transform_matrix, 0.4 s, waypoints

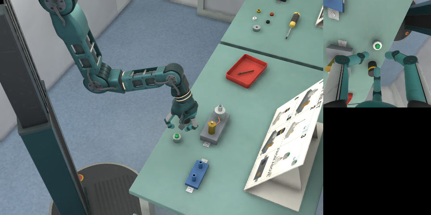R 385 -147 95, -10 16 -98, -55 82 19, 45, tips 0 -31 152, 27 15 152, -27 15 152. Base. Camera 85 -1066 1272, 16 65 -75, 95 -30 -5
matrix: -0.832 -0.546 -0.101 0.385 -0.555 0.816 0.163 -0.147 -0.007 0.192 -0.981 0.095; gripper: 0.045; thumb: 0.000 -0.031 0.152; index: 0.027 0.015 0.152; middle: -0.027 0.015 0.152
base: 0.000 0.000 0.000

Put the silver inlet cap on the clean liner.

matrix: -0.843 -0.528 -0.108 0.370 -0.538 0.825 0.173 -0.150 -0.002 0.204 -0.979 0.061; index: 0.026 0.016 0.152
